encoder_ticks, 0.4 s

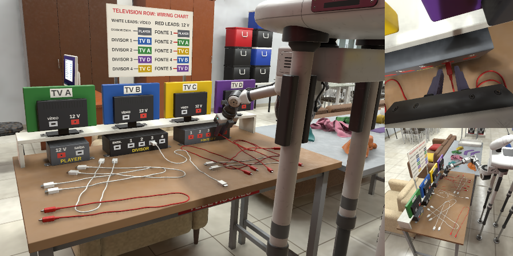R joints 66 99 -107 97 77 -47 39, 847 -178 50, 50 0 -86, -1 -100 0, 27. Torso joints 642. Base. Camera -398 771 467, 82 -52 -25, -53 -85 3
2800,3171,834,3155,2928,1511,2495,27,642,0,0,2048

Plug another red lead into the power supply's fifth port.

2907,3232,873,3303,2939,1498,2528,27,644,0,0,2048
